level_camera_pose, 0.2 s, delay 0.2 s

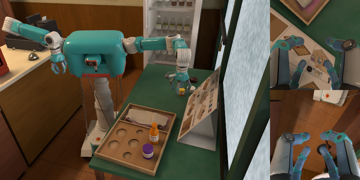R -494 620 1176, -1 100 0, 81 1 -59, 32, tips 0 -22 123, 23 0 123, 0 23 123, -23 0 123. L 236 664 994, 0 100 1, -91 0 42, 60, tips 0 37 123, 37 0 123, 0 -37 124, -37 0 123. Base. Camera 841, -2 55 83, 100 3 0
R377655544499600500581501441032t500500500i500500500m500500500r500500500 L559666498500600501409500542060t500500500i500500500m500500500r500500500 B500500500

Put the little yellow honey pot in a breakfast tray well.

Ri500500501r499500500 L559666499500600501409500542060t500499500 B457492588
